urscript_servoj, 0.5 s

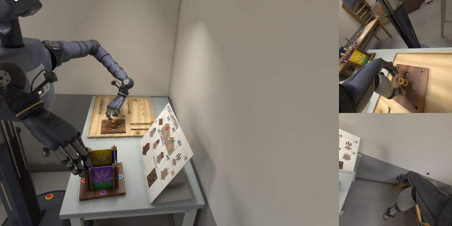R joints 95 95 -63 126 82 -90 45, 400 -420 417, 0 0 -100, 97 -26 0, 96, tips 15 -12 123, 21 106 124, 4 106 125, -13 107 122, -28 104 102. L joints 73 74 -105 103 118 -68 -108, 340 328 81, 0 0 -100, 55 84 0, 36, tips 15 -21 124, 24 -72 125, 7 -72 125, -10 -40 66, -22 -39 60. Torso joints 766. Base. Camera 614 -836 817, 5 87 -50, 99 1 11
servoj([1.6513, 1.6590, -1.1001, 2.2076, 1.4303, -1.5634, 0.7791]) # right
rq_move(0) # right
set_thumb([0.015, -0.012, 0.123]) # right
set_index([0.021, 0.106, 0.124]) # right
set_middle([0.004, 0.106, 0.125]) # right
set_ring([-0.013, 0.107, 0.122]) # right
set_little([-0.028, 0.104, 0.102]) # right
servoj([1.2823, 1.2924, -1.8336, 1.7991, 2.0557, -1.1788, -1.8884]) # left
rq_move(158) # left
set_thumb([0.015, -0.021, 0.124]) # left
set_index([0.024, -0.072, 0.125]) # left
set_middle([0.007, -0.072, 0.125]) # left
set_ring([-0.010, -0.040, 0.066]) # left
set_little([-0.022, -0.039, 0.060]) # left
set_torso([0.766])
set_base([0.000, 0.000, 0.0000])

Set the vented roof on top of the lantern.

servoj([1.2220, 1.2589, -1.8423, 1.7531, 2.0529, -1.1220, -1.9234]) # left
rq_move(162) # left
set_thumb([0.015, -0.023, 0.124]) # left
set_index([0.024, -0.071, 0.125]) # left
set_middle([0.007, -0.070, 0.125]) # left
set_ring([-0.010, -0.040, 0.067]) # left
set_little([-0.021, -0.039, 0.060]) # left
set_base([0.000, 0.000, -0.0002])
